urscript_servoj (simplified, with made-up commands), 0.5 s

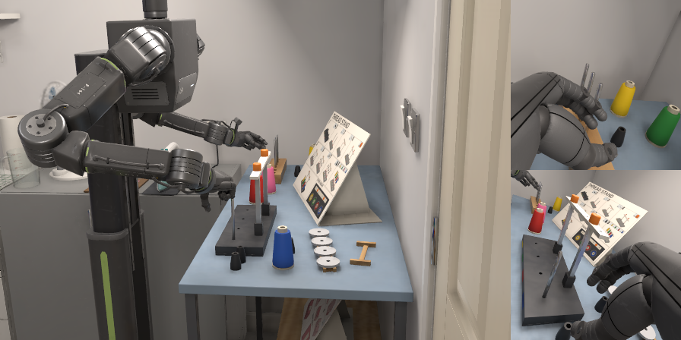R joints -49 46 27 121 110 -65 -62, 246 -274 1034, -10 45 -89, 57 76 32, 40, tips 13 13 105, 20 65 106, 5 66 105, -8 34 55, -18 33 50. L joints -55 20 23 117 -51 -34 161, 262 503 994, 85 11 -52, 5 -99 -12, 24, tips 13 -21 105, 20 -58 105, 5 -57 105, -8 -34 56, -18 -33 50. Torso joints 914. Base. Camera 522 -1547 1449, -14 96 -25, 99 13 -3
right: servoj([-0.8500, 0.8051, 0.4636, 2.1106, 1.9281, -1.1327, -1.0906])
right: rq_move(129)
right: set_thumb([0.013, 0.013, 0.105])
right: set_index([0.020, 0.065, 0.106])
right: set_middle([0.005, 0.066, 0.105])
right: set_ring([-0.008, 0.034, 0.055])
right: set_little([-0.018, 0.033, 0.050])
left: servoj([-0.9526, 0.3519, 0.4031, 2.0505, -0.8869, -0.5934, 2.8024])
left: rq_move(180)
left: set_thumb([0.013, -0.021, 0.105])
left: set_index([0.020, -0.058, 0.105])
left: set_middle([0.005, -0.057, 0.105])
left: set_ring([-0.008, -0.034, 0.056])
left: set_little([-0.018, -0.033, 0.050])
set_torso([0.914])
set_base([0.000, 0.000, 0.0000])

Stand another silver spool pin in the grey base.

right: servoj([-0.8505, 0.8051, 0.4648, 2.1110, 1.9290, -1.1335, -1.0905])
right: rq_move(128)
right: set_ring([-0.008, 0.034, 0.054])
right: set_little([-0.018, 0.032, 0.050])
left: servoj([-0.7326, 0.2186, 0.5881, 1.7435, -0.8215, -0.3789, 2.7881])
left: set_thumb([0.013, -0.021, 0.104])
